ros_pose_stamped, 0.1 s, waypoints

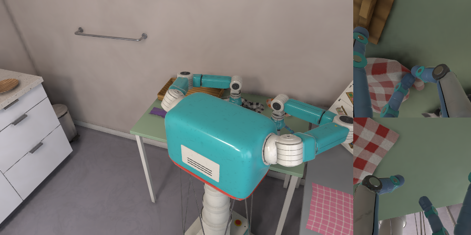R 376 -108 88, -1 -1 -100, -72 -70 1, 33, tips 0 -23 123, 96 0 109, 0 23 123, -96 0 109. L 463 184 55, -1 -1 -100, -3 100 -1, 0, tips 0 8 121, 76 0 122, 0 -3 118, -75 0 122. Base. Camera -696 -468 1095, 55 55 -62, 65 -75 -9
right_pose: {position: {x: 0.3756, y: -0.1077, z: 0.0877}, orientation: {x: 0.922, y: -0.388, z: -0.003, w: 0.005}}
right_gripper: {position: 0.0332}
right_thumb: {thumb_x: 0.0000, thumb_y: -0.0234, thumb_z: 0.1234}
right_index: {index_x: 0.0958, index_y: 0.0000, index_z: 0.1088}
right_middle: {middle_x: 0.0000, middle_y: 0.0232, middle_z: 0.1233}
right_ring: {ring_x: -0.0957, ring_y: 0.0000, ring_z: 0.1088}
left_pose: {position: {x: 0.4630, y: 0.1840, z: 0.0551}, orientation: {x: 0.015, y: -1.000, z: 0.003, w: 0.003}}
left_gripper: {position: 0.0000}
left_thumb: {thumb_x: 0.0000, thumb_y: 0.0079, thumb_z: 0.1210}
left_index: {index_x: 0.0759, index_y: 0.0000, index_z: 0.1219}
left_middle: {middle_x: 0.0000, middle_y: -0.0033, middle_z: 0.1181}
left_ring: {ring_x: -0.0752, ring_y: 0.0000, ring_z: 0.1221}
base: {forward: 0.0000, left: 0.0000, turn_left: 0.000}

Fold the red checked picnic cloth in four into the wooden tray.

right_pose: {position: {x: 0.3938, y: -0.0939, z: 0.0851}, orientation: {x: 0.962, y: -0.272, z: 0.000, w: 0.005}}
right_gripper: {position: 0.0329}
right_thumb: {thumb_x: 0.0000, thumb_y: -0.0230, thumb_z: 0.1236}
right_index: {index_x: 0.0961, index_y: 0.0000, index_z: 0.1085}
right_middle: {middle_x: 0.0000, middle_y: 0.0233, middle_z: 0.1234}
right_ring: {ring_x: -0.0960, ring_y: 0.0000, ring_z: 0.1085}
left_pose: {position: {x: 0.4629, y: 0.1837, z: 0.0552}, orientation: {x: 0.015, y: -1.000, z: 0.003, w: 0.003}}
left_thumb: {thumb_x: 0.0000, thumb_y: -0.0194, thumb_z: 0.0976}
left_index: {index_x: 0.0756, index_y: 0.0000, index_z: 0.1220}
left_middle: {middle_x: 0.0000, middle_y: 0.0280, middle_z: 0.0858}
left_ring: {ring_x: -0.0749, ring_y: 0.0000, ring_z: 0.1223}
